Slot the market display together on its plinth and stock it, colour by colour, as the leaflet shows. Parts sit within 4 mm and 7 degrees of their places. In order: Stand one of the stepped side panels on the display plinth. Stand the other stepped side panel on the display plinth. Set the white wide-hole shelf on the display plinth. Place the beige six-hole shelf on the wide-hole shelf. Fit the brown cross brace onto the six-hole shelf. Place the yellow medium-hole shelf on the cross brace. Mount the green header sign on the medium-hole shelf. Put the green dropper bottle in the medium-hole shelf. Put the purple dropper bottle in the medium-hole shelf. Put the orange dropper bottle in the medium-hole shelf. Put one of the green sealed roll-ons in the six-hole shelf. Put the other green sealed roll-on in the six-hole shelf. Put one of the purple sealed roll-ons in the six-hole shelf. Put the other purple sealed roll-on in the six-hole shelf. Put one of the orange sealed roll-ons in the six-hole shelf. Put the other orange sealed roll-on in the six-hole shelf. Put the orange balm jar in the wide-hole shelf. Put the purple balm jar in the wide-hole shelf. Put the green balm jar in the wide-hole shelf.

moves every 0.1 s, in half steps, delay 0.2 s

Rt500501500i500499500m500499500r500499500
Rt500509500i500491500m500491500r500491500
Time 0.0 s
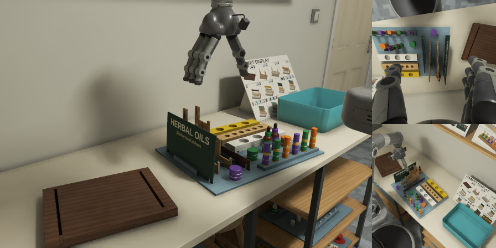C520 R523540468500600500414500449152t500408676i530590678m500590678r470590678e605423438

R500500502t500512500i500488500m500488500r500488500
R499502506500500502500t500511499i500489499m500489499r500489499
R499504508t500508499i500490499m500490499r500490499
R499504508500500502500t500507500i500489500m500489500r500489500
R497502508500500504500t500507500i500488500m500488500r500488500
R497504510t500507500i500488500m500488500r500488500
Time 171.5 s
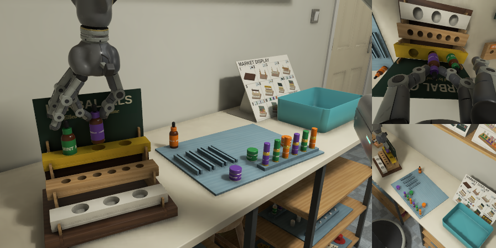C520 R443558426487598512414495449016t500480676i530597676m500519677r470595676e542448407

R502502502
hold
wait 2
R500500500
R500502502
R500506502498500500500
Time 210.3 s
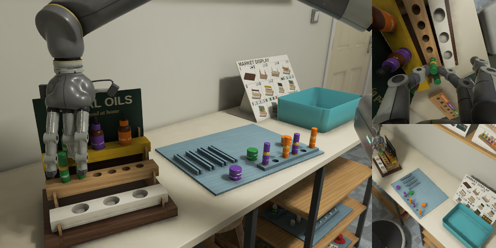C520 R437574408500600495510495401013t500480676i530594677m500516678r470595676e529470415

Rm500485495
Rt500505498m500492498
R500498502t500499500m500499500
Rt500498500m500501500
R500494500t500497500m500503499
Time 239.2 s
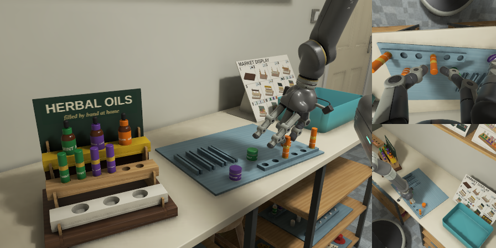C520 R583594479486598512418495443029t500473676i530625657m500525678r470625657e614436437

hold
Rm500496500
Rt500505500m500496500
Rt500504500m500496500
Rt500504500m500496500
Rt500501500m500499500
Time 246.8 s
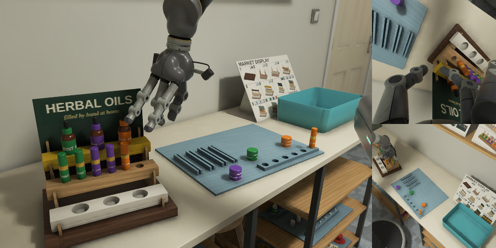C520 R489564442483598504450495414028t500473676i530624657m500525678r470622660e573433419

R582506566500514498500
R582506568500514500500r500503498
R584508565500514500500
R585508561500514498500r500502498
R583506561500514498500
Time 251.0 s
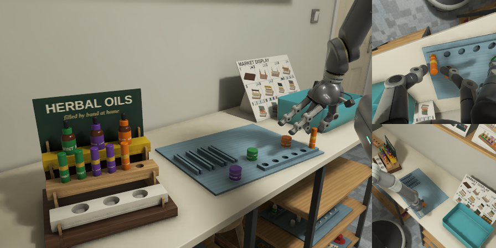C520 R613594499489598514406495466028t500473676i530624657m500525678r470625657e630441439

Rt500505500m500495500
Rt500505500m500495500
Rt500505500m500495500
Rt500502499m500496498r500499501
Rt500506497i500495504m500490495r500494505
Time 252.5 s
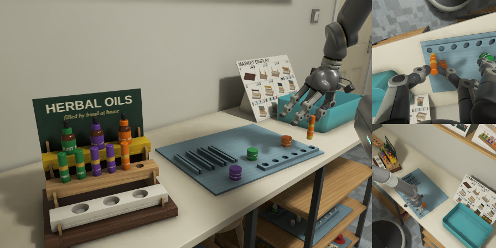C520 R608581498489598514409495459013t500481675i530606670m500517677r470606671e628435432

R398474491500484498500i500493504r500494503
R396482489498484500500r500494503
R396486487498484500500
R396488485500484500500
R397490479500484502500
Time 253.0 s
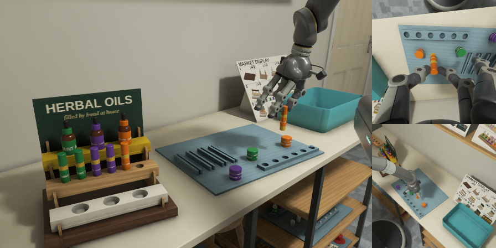C520 R581573495488599511417496445013t500481675i530596676m500517677r470597676e617430428

R400492473498484502500
R402490466498484500500
R401490460500484500500
R404490454500484502500
R410490449500484502500e469498495
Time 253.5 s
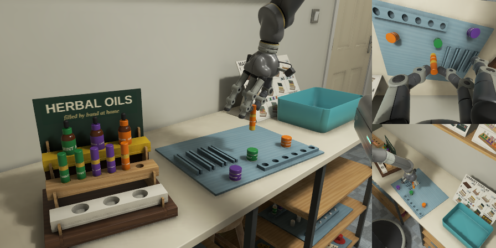C520 R552570488487599508426496433013t500481675i530595676m500517677r470595676e605430429

R414490447500486500500e469498493
R411490441500484500500
R415490437500484502500
R418490434498484502500
R422490432498484502500
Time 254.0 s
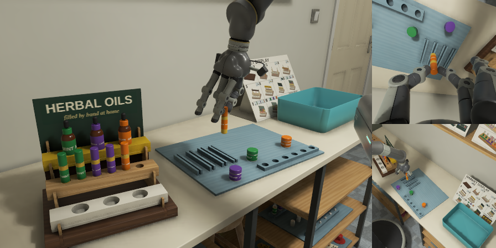C520 R527567473485599507437496422013t500481675i530595676m500517677r470595676e595430426

R422490430500486502500
R422490428500486502500
R424490426500484500500
R426492428500484500500
R426492428500484502500
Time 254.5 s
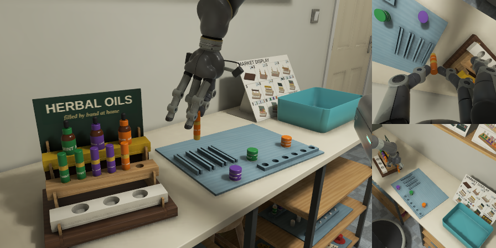C520 R506565453483599504449495414013t500481675i530595676m500517677r470595676e585430422

R426492428498486502500
R426494428498484502500
R422500432500482502500
R421504436500482502500
R430512449500484502500
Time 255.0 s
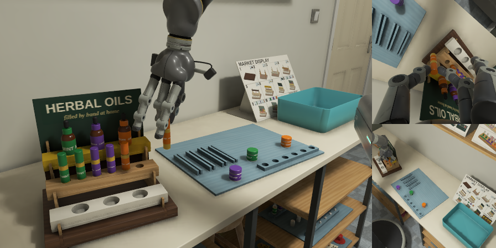C520 R487563435483598501461494408013t500481675i530595676m500517677r470595676e574432419

R447520472500488502500
R469522491500492502500
R488518499500494502500
R498510502
R500502502
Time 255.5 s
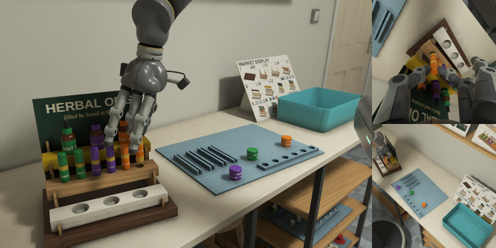C520 R470568424482598500474495404013t500481675i530595676m500517677r470595676e561439419

hold
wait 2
R500500500
R500502502
R500506502
R500510500
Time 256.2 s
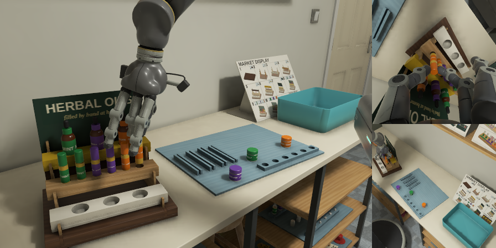C520 R470568424481598499475495403013t500481675i530595676m500517677r470595676e561440420

R500512500
R500510500
R500510500
R500510498502500500500
R500510498
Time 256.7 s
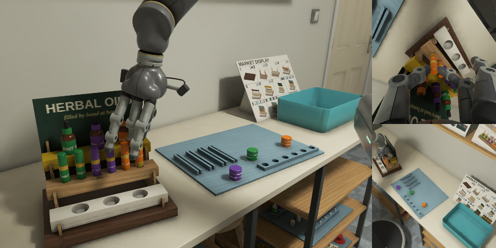C520 R470571424481598499475495403013t500481675i530595676m500517677r470595676e560441421

R500508500
R500508502
R500508502
R500506500
hold
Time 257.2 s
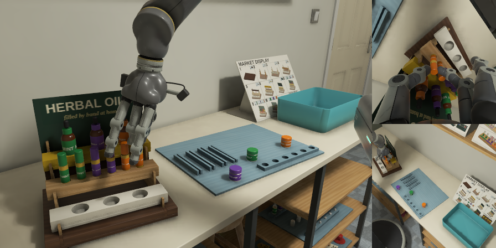C520 R470574424481598500475495403013t500481675i530595676m500517677r470595676e558442421

hold
Rt500510496m500486495
R500498500t500504498m500493498
Rt500499500m500501500
R500496500t500498500m500502500
R500484500t500497500m500503500
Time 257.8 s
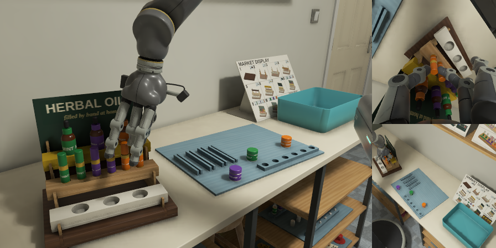C520 R470574424481598500475495403014t500480675i530595676m500518678r470595676e558442421

R502472502t500496500m500503500
R509464505500504500500t500490500i500511494m500509500r500511494
R519464512500506500500t500487500i500517491m500512500r500517491
R539474526498508498500i500519489m500511500r500520489
R563486541498512498500i500516489r500517488
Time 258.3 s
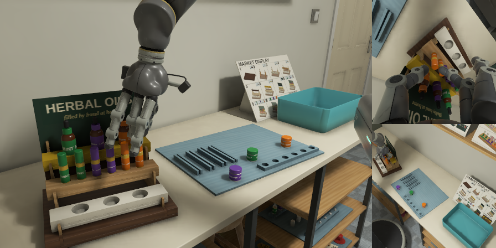C520 R471568425481598501473496404028t500474676i530600674m500524678r470599674e561439420

R576496554500514500500i500513490r500511492
R585500557500514498500r500509492
R587504559500516498500i500506494r500510491
R585508559500516498500i500503497r500508493
R587510559500514498500r500505496
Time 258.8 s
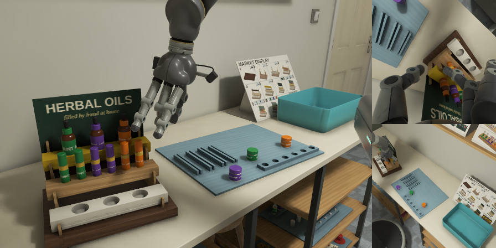C520 R490565438482598502461495408045t500465676i530622659m500533678r470619662e573432420

R587512559500514500500r500505496
R585512559500514500500r500501498
R585512557500514498500
R585512559500512498500r500501499
R587512559500514498500r500505496
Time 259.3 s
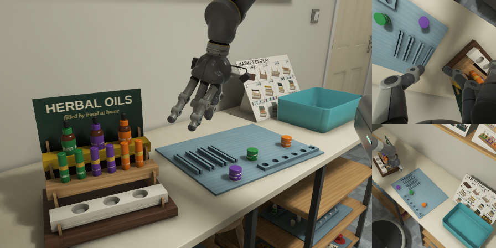C520 R514568454483598504449495414045t500465676i530624657m500533678r470623659e586429421

R587512559502514500500r500505496
R585514557502514500500r500503497
R585514557500514500500
R585514559500514500500
R585514559500514498500r500503497
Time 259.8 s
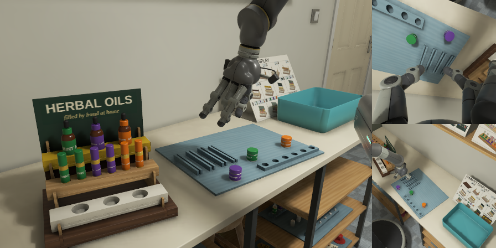C520 R536572469483598507439495421045t500465676i530624657m500533678r470625657e597428425

R585516557502514498500
R585520557502514500500
R585522557500514500500
R585524557500514500500
R585526557502516500500
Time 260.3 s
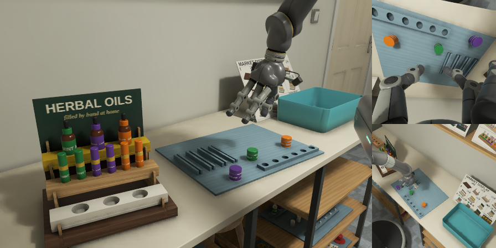C520 R561577487485598509428495430045t500465676i530624657m500533678r470622659e608431430

R582532555502516500500
R578538554502516500500
R574546550502516500500
R565554543502516502500
R543556529502514502500
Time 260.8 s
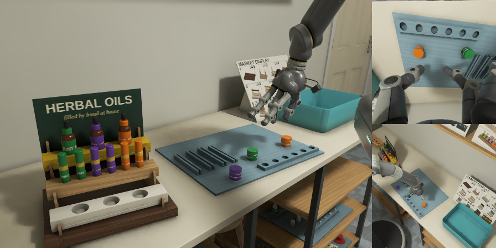C520 R582585502485598511420495441045t500465676i530624657m500533678r470622659e619439439

R524550516500510500500
R509532505502506500500
R502516500
R500506500
hold
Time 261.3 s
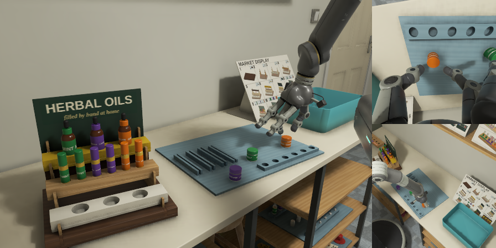C520 R593598509486598513414494450045t500465676i530624657m500533678r470622659e623448448

hold
hold
R500512498
R500524500
R498530500
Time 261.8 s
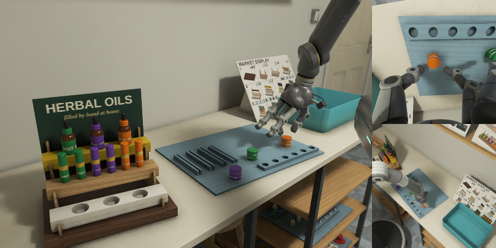C520 R593599509486598514414495450045t500465676i530624657m500533678r470622659e623449449

R500530500
R500522500
R500512500
R500504500
hold
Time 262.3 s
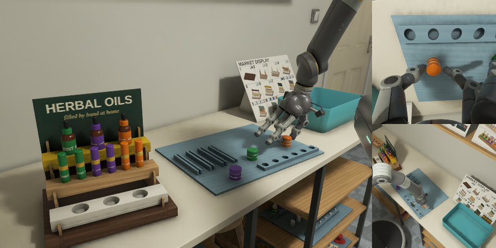C520 R592606509486598514414495450045t500465676i530624657m500533678r470622659e622453453

hold
Rt500504500m500495500r500502498
hold
Rt500504500
Rt500504500m500495500r500503497
Rt500504500m500495500
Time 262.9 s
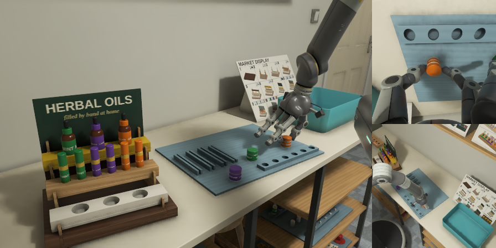C520 R592607509486598514414495450039t500467676i530624657m500529678r470621660e622454453

Rt500504500
Rt500501500m500497499
Rt500505498i500495504m500491497r500501499
Rt500510497i500493506m500484494r500497503
Rt500511496i500492506m500483494r500493505
R500492500t500511497i500492506m500483495r500492506
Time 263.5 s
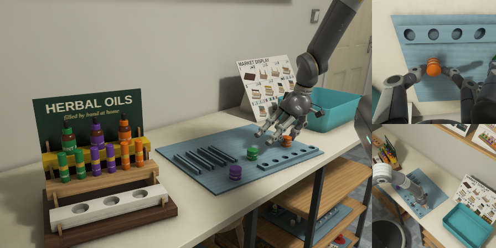C520 R593607509486598514414495450033t500470676i530624658m500526678r470621661e622454453

R500476498i500492506r500492506
R487458491i500492505r500492505
R468442481t500511497i500492505r500492505
R446440470i500492505r500495503
R427446460498498498500i500492505r500494503
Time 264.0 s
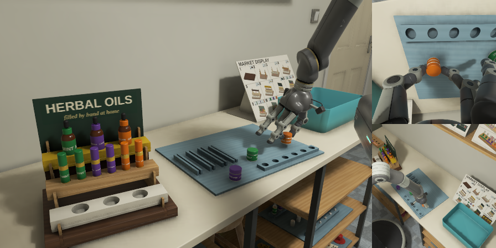C520 R591602508486598514414495450031t500471675i530612667m500525678r470610669e622450450

R416456453i500492504
R412464451498498500500i500491504r500495503
R412468449i500493504r500495502
R412472447500498500500
R410476447
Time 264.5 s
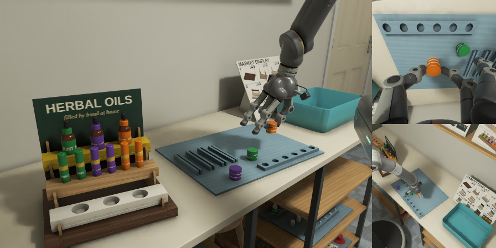C520 R572588497486598513414495449031t500471675i530599674m500525678r470601673e609438440

R412476447498498500500r500497501
R414476445
R415478441498498500500
R415476439
R417476437500498500500
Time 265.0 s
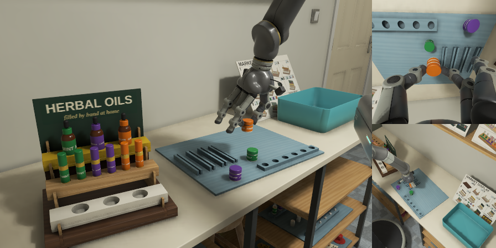C520 R550581484486598513415495448031t500471675i530595676m500525678r470596675e594432430

R420476434
R420478432498498500500
R422476432
R424476432500498500500
R426476430
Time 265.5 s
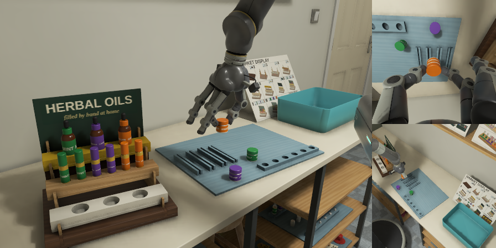C520 R525574464486598512415495447031t500471675i530595677m500525678r470595676e582428418

R426476428500498502500
R427478425
R429478423498498500500
R431480421
R429486423498498500500
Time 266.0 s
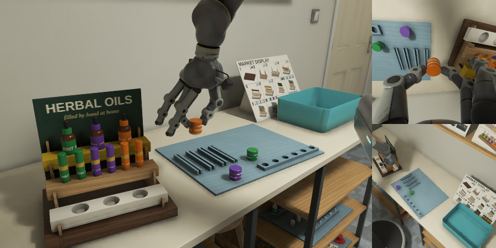C520 R506568446486598513416495446031t500471675i530595677m500525678r470595676e574427407

R429496423500496500500
R429506421
R433522425
R438542430498498500500
R450564443
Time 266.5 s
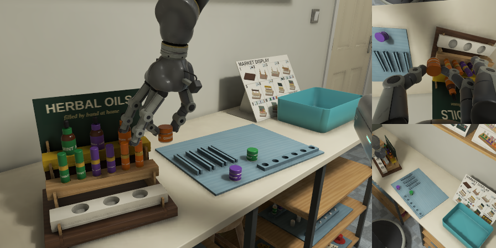C520 R484566422486598512417495444031t500471675i530595677m500525678r470595676e564429400

R464582462500498502500
R477582476
R491570489498498502500
R498548496
R500526502
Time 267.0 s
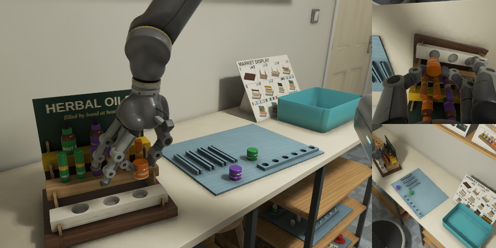C520 R472584408487598511418496443031t500471675i530595677m500525678r470595676e546441397

R502512502
hold
hold
R500498500
hold
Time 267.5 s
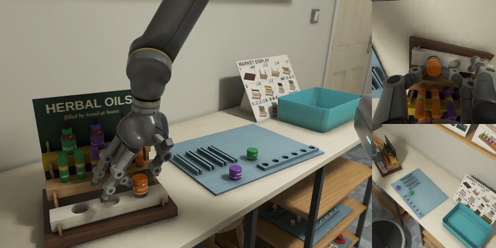C520 R472591408486598510418494443031t500471675i530595677m500525678r470595676e542445398

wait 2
R500500500502500500500
R498504500
R498506498
R500508500
R502510500
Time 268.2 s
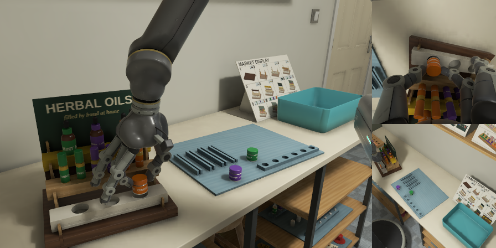C520 R472592408486598511418495443031t500471675i530595677m500525678r470595676e541445397

R500512500
R500512500
R500510500
R502510500
R502512498
